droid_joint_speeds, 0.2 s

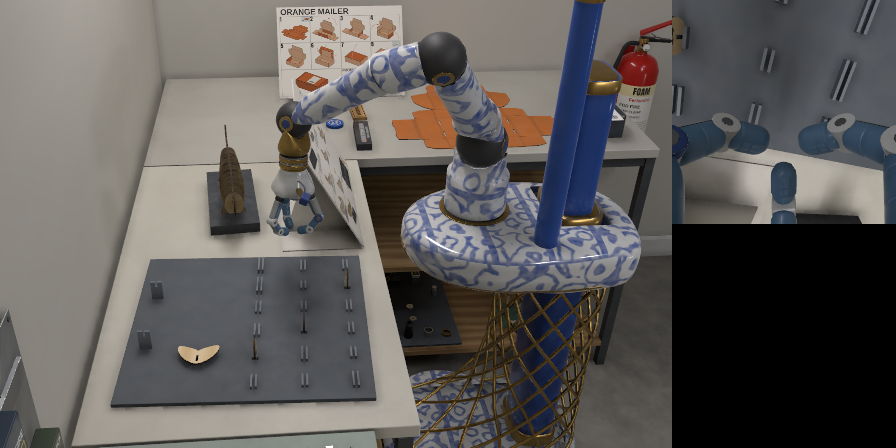R joints -57 38 -63 113 51 57 -14, 483 95 125, 5 12 -99, 96 -29 1, 23, tips 0 -20 133, 17 10 132, -17 10 133. Torso joints 580. Base. Camera 518 1509 1030, -8 -84 -53, -100 9 1

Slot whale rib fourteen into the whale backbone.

[-0.53, -0.33, 0.04, 0.64, -0.02, -0.41, -0.49, 0.84, 0.000, 0.000, 0.000, 0.000, 0.000, 0.000, 0.000, 0.000, 0.000, -0.003, 0.000, 0.000, 0.00]
